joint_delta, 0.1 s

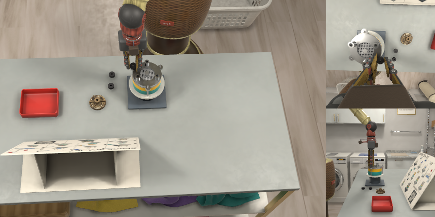R joints 9 9 32 94 0 45 -26, 561 -87 168, 0 0 -100, 28 -96 0, 22. Torso joints 260. Base. Camera 1419 79 1522, -46 -2 -89, -14 99 5

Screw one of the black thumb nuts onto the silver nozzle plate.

R499503501499500498763490 B500500500
